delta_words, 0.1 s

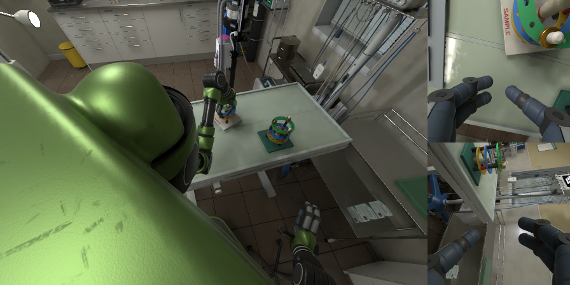R 341 615 104, 46 17 87, 8 -99 15, 49, tips 0 -34 145, 12 33 146, -12 33 146. L 61 623 596, -2 100 -2, 92 3 39, 16, tips 0 17 146, 12 -16 147, -12 -16 146. Base. Head 52 57. Camera 812, 0 84 55, 100 0 0

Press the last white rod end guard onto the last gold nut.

R right 0t500500500i500500500m500500500 L left 64 down 13 away 17 ccw 7t500500500i500500500m500500500 B500500500
